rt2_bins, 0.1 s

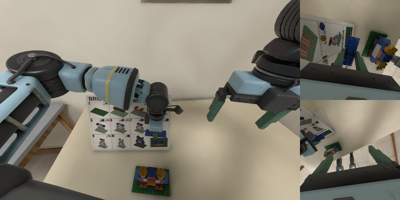R 397 -171 359, 0 0 -100, 0 -100 0, 110. L 443 39 161, 1 -1 -100, -100 -10 -1, 31. Base. Camera 194 16 567, 74 15 -65, 19 -98 0

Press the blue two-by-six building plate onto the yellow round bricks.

0 128 128 128 128 128 128 0 128 128 128 128 128 128 206 122 127 128
